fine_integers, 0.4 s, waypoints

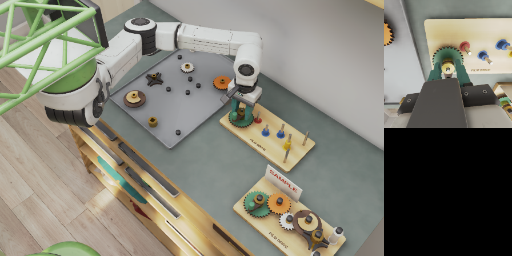R 792 -142 876, 0 0 -100, 17 -99 0, 37. Base. Camera 87 -632 1916, 42 43 -80, 70 -71 -2
79214,-14212,87592,31298,2662,-74,3692,0,0,0

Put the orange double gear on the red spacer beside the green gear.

79360,-13857,90379,31301,2590,-64,3693,15,0,-3
